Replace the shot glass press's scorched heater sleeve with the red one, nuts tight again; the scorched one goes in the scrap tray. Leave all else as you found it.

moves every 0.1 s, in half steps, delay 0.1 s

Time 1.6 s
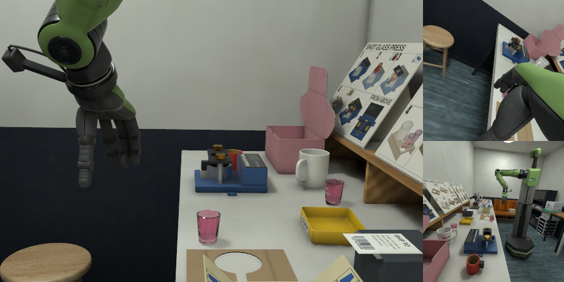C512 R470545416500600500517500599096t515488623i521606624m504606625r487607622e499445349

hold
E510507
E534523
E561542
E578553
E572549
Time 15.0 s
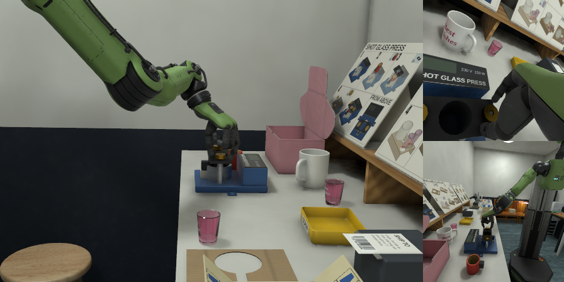C512 R515570547500600500590500456024t515519624i515574625m506544574r490541566e469520487

R500508500500496500500
R500500500500500500500
R500500500500500500500
hold
hold
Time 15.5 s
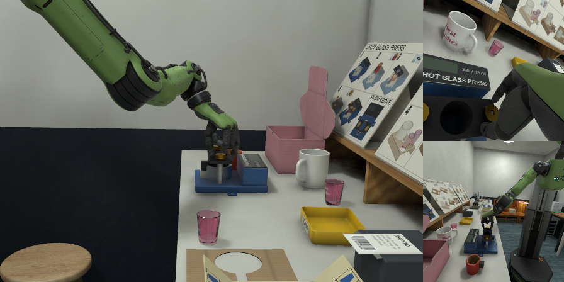C512 R515570547500600500590500457025t515519624i515574625m506544574r490541566e469520487

hold
hold
R498498501
R494496501
hold
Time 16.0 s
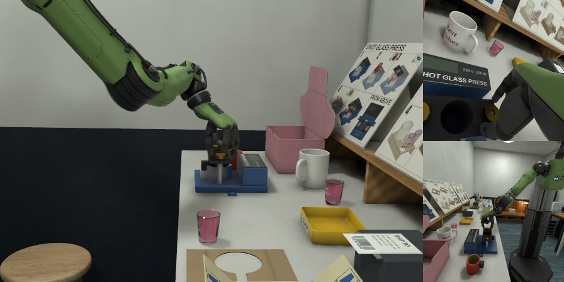C512 R514569547500600500590500457025t515519624i515574625m506544574r490541566e469520487

hold
R500498500
hold
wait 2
R491498486497502499500t500505500i500496500
R482498475497504497500
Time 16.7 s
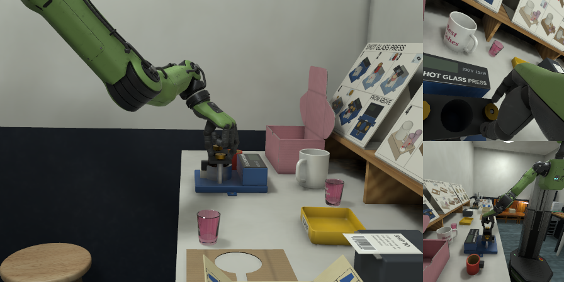C512 R513569546500600499590499456024t515520624i515573625m506544574r490541566e469520486

R472498487500504500500i500496500
R468500508502502504500t500512497i501488497m500500499r500500499
R491500524503500505500t500501500i500498500m500500501r500500501
R520500533t501515496i502484496m500500499r500500499
R524498546506498504500t502525491i505471490m500500497r500500497
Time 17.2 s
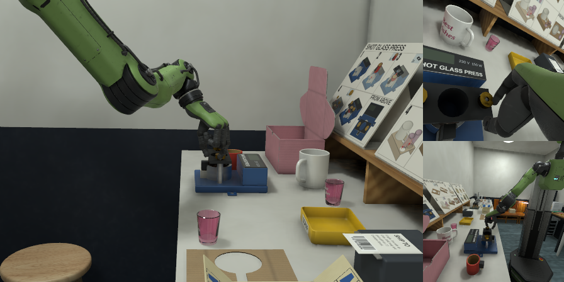C512 R509569546499600499589501454013t515529623i514571625m506543574r490540566e467521486

R517500551507498506500t503529488i507463486r500500497
R532500525503498501500t499486504i501496500m500500501r500500502
R546502485495498494500t501478506m500500502
R524496462494500492500t499477507r500500503
R490498459497500495500t499491501i499507501m500500501
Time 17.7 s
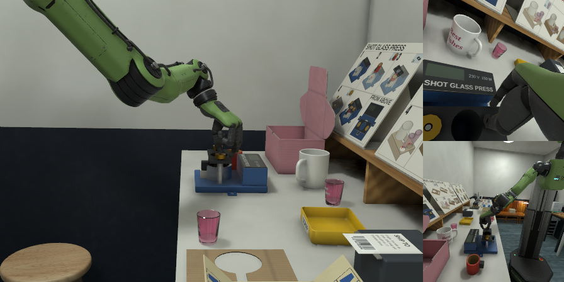C512 R519569550499600499589500455011t515528624i515565625m506543573r490540566e469518492

R481500458495500494500
R484502457493500494500
R466502483498502501500t492507499
R448500517505502506500t495509499
R474500534506500508500t499504500
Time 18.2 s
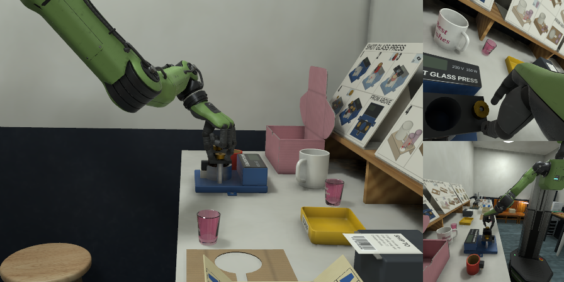C512 R510569544500600499589499454017t513524624i515569625m506543574r490540566e468521484

R511500539503498505500t501501500
R519500546504498505500t502499500i501499500
R515500546507498506500i502494499
R532500516500500500500i502491499
R551500481495500494500i501493499
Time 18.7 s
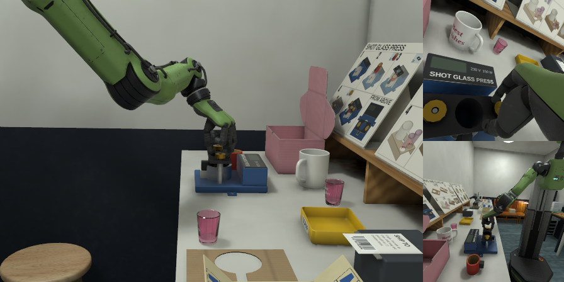C512 R515569553497600501589504455017t515525624i516569625m506543574r490540566e468519493

R529498462494500492500i500499500
R490498460497500493500
R479500459495500494500i499501500
R482500456493500494500t493502500
R465502481498500501500t491507499
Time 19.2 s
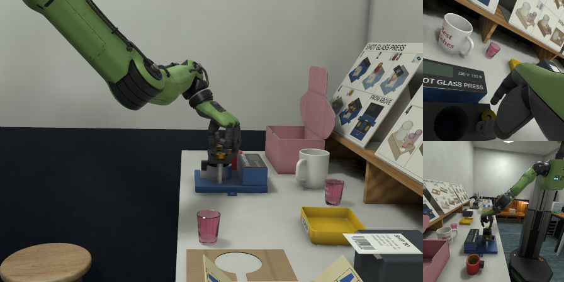C512 R515568544503600497589496455024t518518625i515569625m506543574r490540566e470519484

R449502515505500506500t494509499
R474500534506500508500t499503500
R510500540503500505500t502500500
R519500546504500505500i501499500
R515500546505498506500i502494500
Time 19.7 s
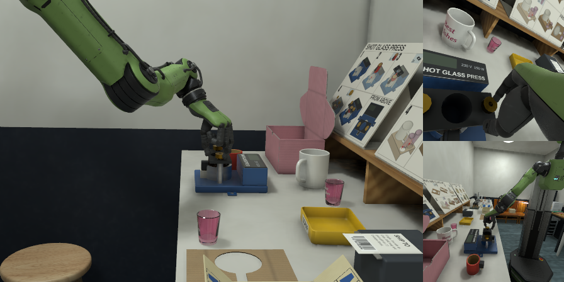C512 R511568548498600500589502454019t514525624i514575626m506543574r490540566e468521488

R532500516500498500500i502491499
R550500479495500494500i501493499
R529498462496500491500i499499500
R491498462497500493500i499501500
R478500457495500494500
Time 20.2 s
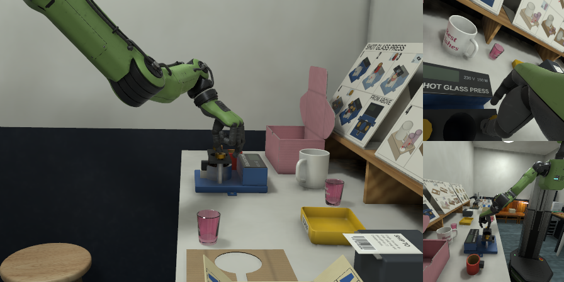C512 R518568548501600500589499455019t521522625i515569625m506543574r490540566e470518489

R482500456493500494500t493502500
R465502481498500501500t491507499
R449502515505500506500t494509499
R474500534506500508500t499503499
R510500540503500505500t501500500
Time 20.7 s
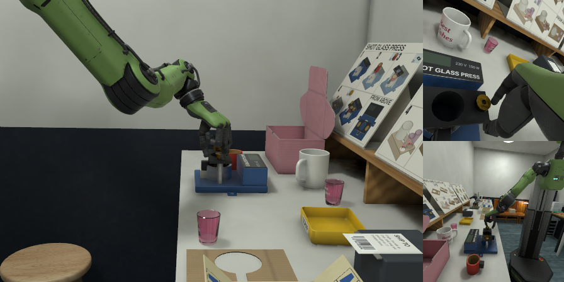C512 R509568546499600500589500455016t513526624i514570625m506543574r490540566e467521485

R519498546504500505500t502499500i501499500
R515500546505498506500i502494500
R532500516500498500500i502491499
R550500479495500494500i501493499
R529498462496500491500i500499500
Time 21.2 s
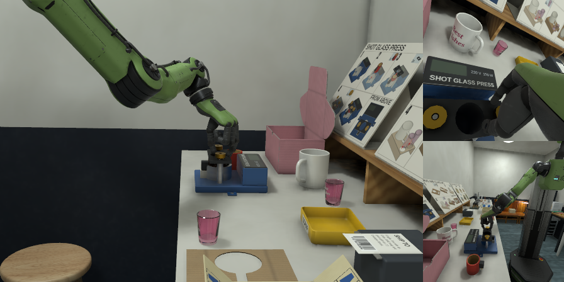C512 R516568552497600501589502455016t515525624i516568625m506543574r490540566e468519493

R491498462497500493500
R478500457495500494500
R482502456493500494500t493502500i499501500
R465502481498500501500t491507499
R449500515505500506500t494509499
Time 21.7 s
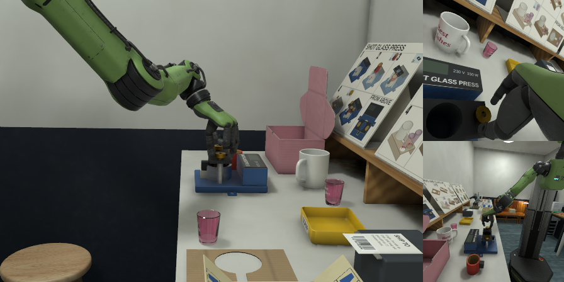C512 R513568543503600498589497455019t514522625i515569625m506543574r490540566e469520483

R474500534506500508500t499503500
R510500540503500505500t502500500
R519500546504500505500
R515500546505500506500i502494499
R532500516500498500500i502491499
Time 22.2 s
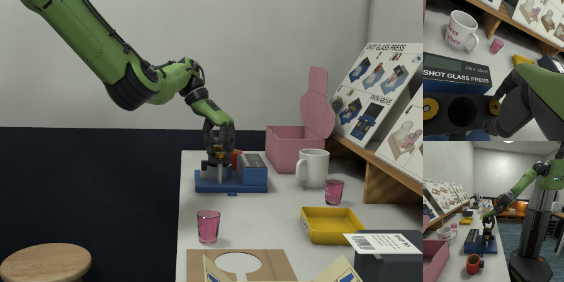C512 R513568552496600502589504454019t515525624i514574626m506543574r490540566e467520492

R551500481495498494500i501492499
R529500462496500491500i500499500
R490498460497500493500
R478500457495500494500
R482502456493500494500t493502500
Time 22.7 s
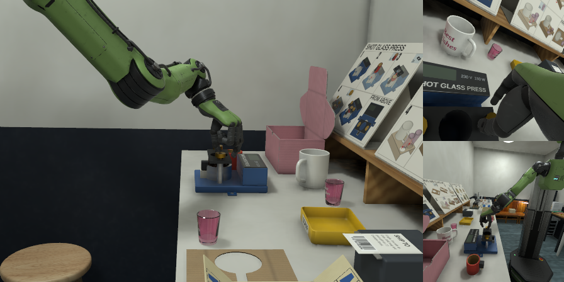C512 R517568547502600499589498455020t522521625i515568625m506543574r490540566e470518488

R465502481498500501500t491507499
R449500515505500506500t493509499
R474500534506500508500t499504499
R510500540503500505500t501500500
R519498546505500506500t502499500
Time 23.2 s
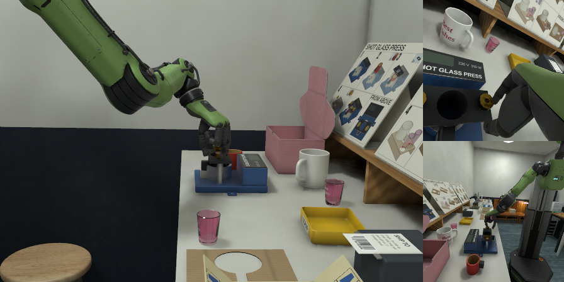C512 R511568547499600500589501455018t513526624i514574626m506543574r490540566e468520487

R515500546505500506500
R532502516500498500500t501499500i501491499
R551500481495498494500
R529498462496500491500i500499500
R490498460497500493500
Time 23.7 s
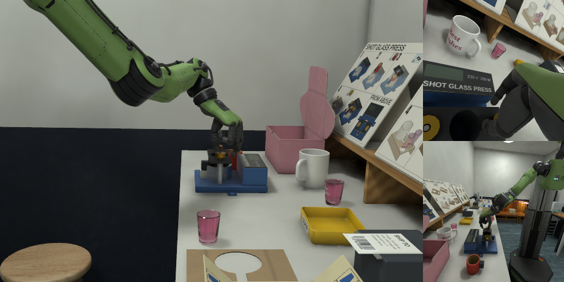C512 R519568550499600499589500455016t515525624i515568625m506543574r490540566e469518492

R478500457495500494500
R486502456493500494500t493502500
R492502482497500499500t491507499
R492500517503502505500t494510499
R495500531503502507500t497509499
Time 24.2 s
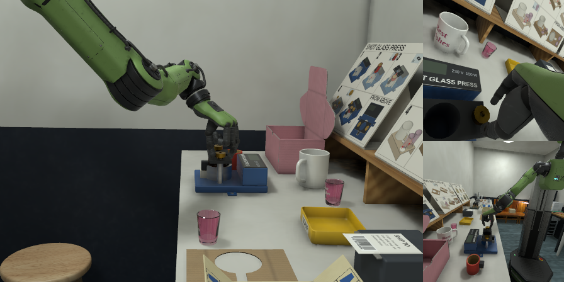C512 R515568543503600498589497455020t513521625i515569625m506543574r490540566e470519484

R494500525502500504500t500507499
R494500511t502505499
Rt503503499
R502498499502500499500t504502500
R501500502t504501500
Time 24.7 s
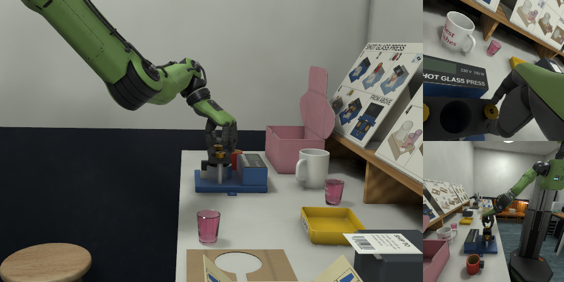C512 R514568547500600499589500455014t512527624i515569625m506543574r490540566e469519488

hold
Rt504501500
R498500496
R492500484497502499500t501500500
R484500474497504497500t500499500
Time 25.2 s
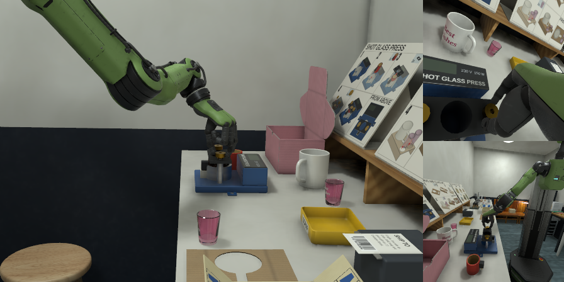C512 R514568547500600500589500455015t517527624i515569625m506543574r490540566e469520488

R472500487500504500500t499498500
R468498508503502503500t499498500
R491500524503500505500
R519500531502500504500
R525500544504500505500
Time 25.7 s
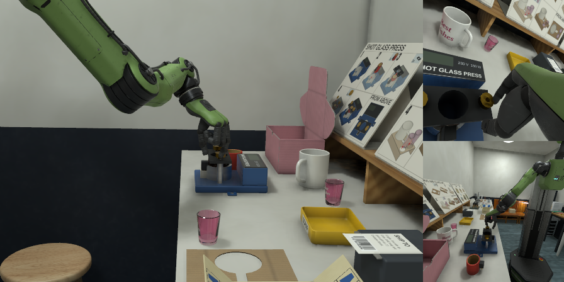C512 R510568547498600500588501452020t516525624i514575626m506543574r490540566e467520488

R517500547505498506500t499500500
R533500518500498500500i501491499
R552500478497500493500i501493499
R528498461496500491500i500499500
R489498461497500495500
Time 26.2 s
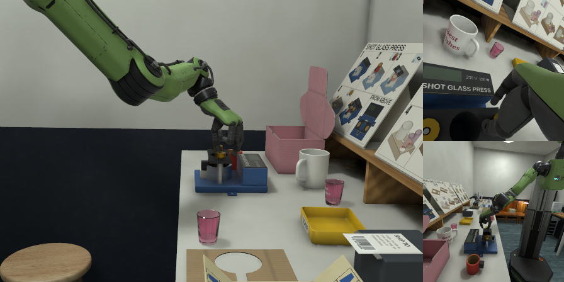C512 R519568549500600500588500453016t517524624i516568625m506543574r490540566e470518491

R477500460495500494500
R481500458493500494500t493502500
R465502481498500501500t491507499
R450500516506500508500t494509499
R474500534506500508500t499504500
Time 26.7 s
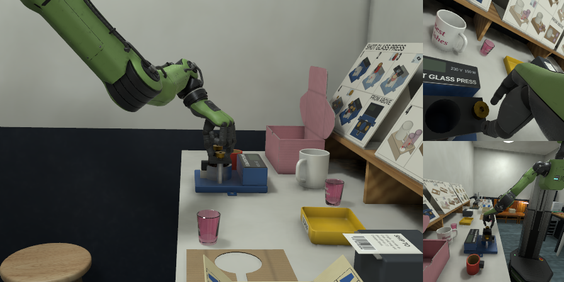C512 R510568544501600500588499453016t513525624i515569625m506543574r490540566e468521485

R510500540503500505500t501500500
R519500546504498505500t502499500
R517500545505498506500
R534500515500498500500i502491499
R551498481495500494500i501492499
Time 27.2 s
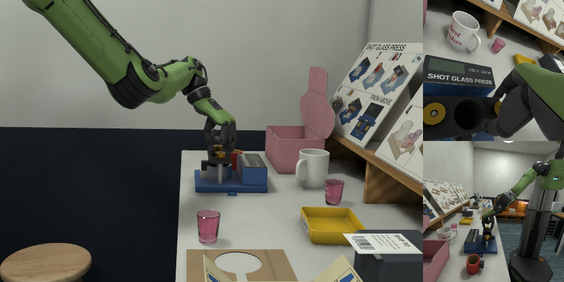C512 R515568553497600501588504453017t515525624i515570626m506543574r490540566e468519493

R526498461494500492500i500498500
R489500461497500493500i499501500
R478500457495500494500
R486502456493500494500t493501500
R492502482497500499500t491506499
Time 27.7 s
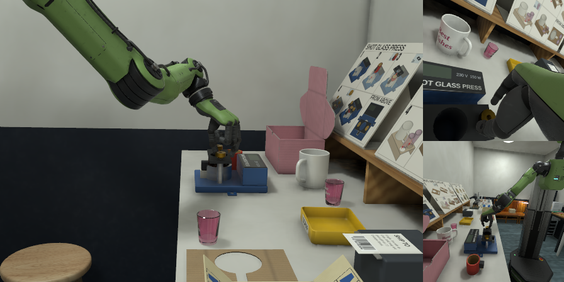C512 R516567545503600498588497453024t521517625i515569625m506543574r490540566e470519487

R494502516504500505500t494509499
R495502531505500506500t498507499
R494500525
R495498513501500502500t501505499
Rt502503500
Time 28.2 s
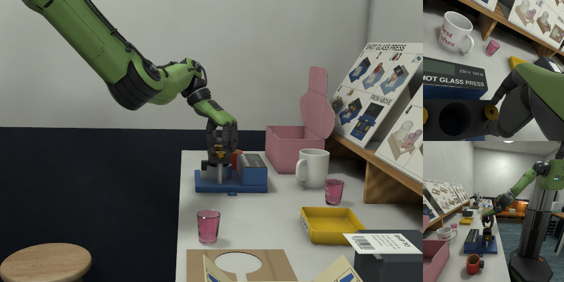C512 R514568548500600499588500453014t512527624i515569625m506543574r490540566e469519488

Rt503499500
Rt503497501
hold
hold
Rt500505500i500496500
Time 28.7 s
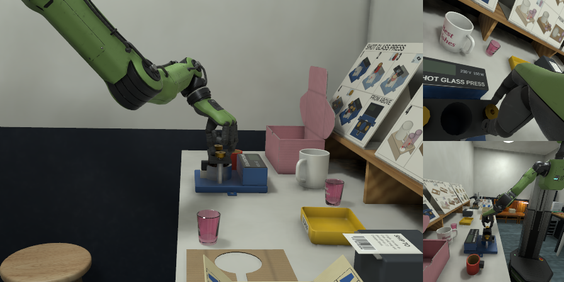C512 R514567548500600500588500453017t515525625i515569625m506543574r490540566e469519489

Rt500506500i500495500
Rt500506500i500495500
Rt500503499i500498499
Rt500508498i501493498m500500499r500500498
Rt501513496i502488496m500500497r500500497
Rt501514496i502486496
R500498500500502500500t501515496m500500497r500500497
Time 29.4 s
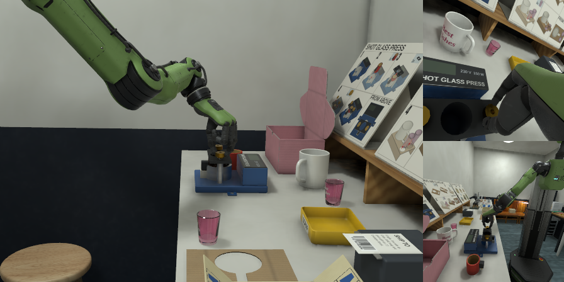C512 R514568548500600500588500453010t515529624i515565625m507543572r490541564e469519489

R500494500500504500500m500500497r500500497
R501494502500504500500m500500497
R500492500500504500500m500500497r500500497
R500488500500506500500
R500486500500508500500m500500497r500501497
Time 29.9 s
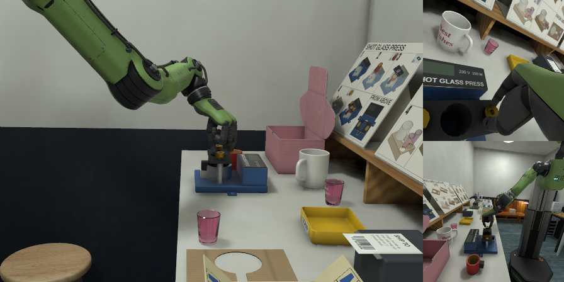C512 R514566548500600500586500449010t514529624i515565625m507544568r490541560e469519490

R500490500500508500500
R500492500500506500500
R500494500500504500500t502515496m500500497r500501498
hold
hold
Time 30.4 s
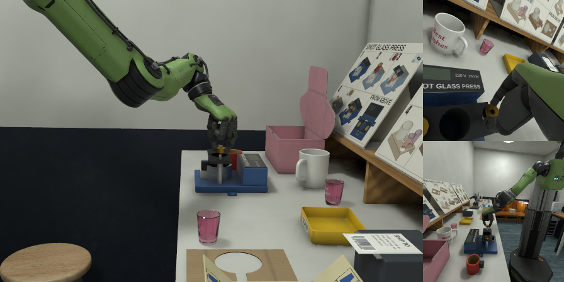C512 R514564548500600500584500445010t515529624i515565625m507544564r490542557e469518491

Rm500501499r500501499
R501498502
R513494505498494501500
R530490508497490499500
R556496512499488498500
R577506513500488500500
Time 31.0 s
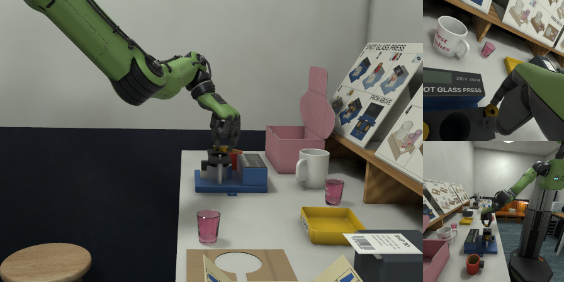C512 R519563549500600498586499449011t515529624i515565625m507545563r490543556e471516493

R583512512500486500500
R573516510502484499500
R551522505502482499500
R528526503502484499500
R512526501502486499500
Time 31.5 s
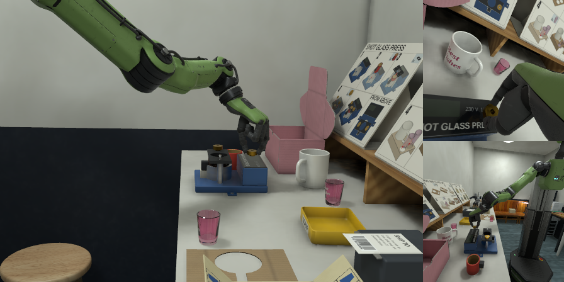C512 R536567551499600498592500460011t515529624i515565625m507545563r490543556e474511498

R503524501502488499500
R499516498500492500500
hold
hold
Rt502511497i502490498
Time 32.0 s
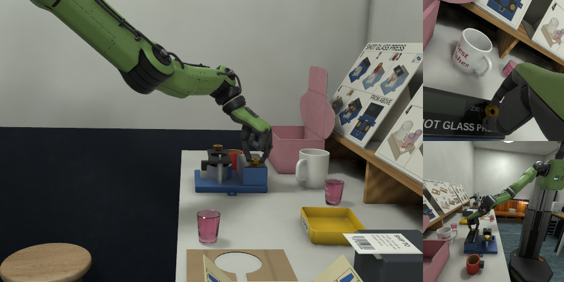C512 R537572552499600499595500469011t515529624i515565625m507545563r490543556e473512498

Rt501504499i501497499
Rt500499500i500501500
Rt500498500i500502500
Rt500496500i500503500
Rt500496500i500504500
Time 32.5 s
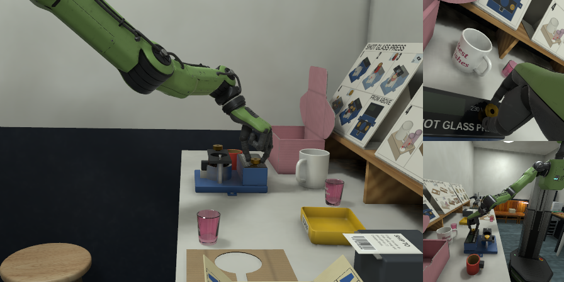C512 R537572551500600499595500468013t515528625i515567625m507545563r490543556e473512498

Rt500492500i500507500m500499505r500498504
Ri500505500m500498507r500499505
Rt500496500m500499509r500499505
Rr500499506
R500498500500502500500m499501504r500499505
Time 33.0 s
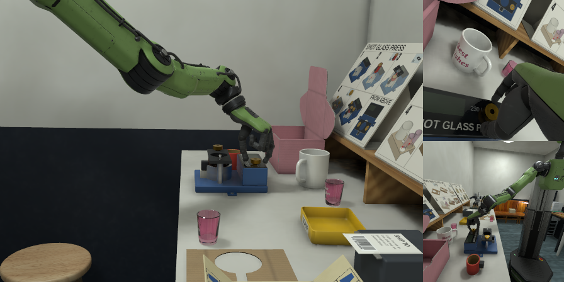C512 R537572551500600499595500468024t515520625i515574625m507543571r490542561e473512498

R500486500502508499500m499501503r500499504
R499472503502512499500
R493458508502514499500m500500501
R484452514502512499500r500500501
R471466522502496499500
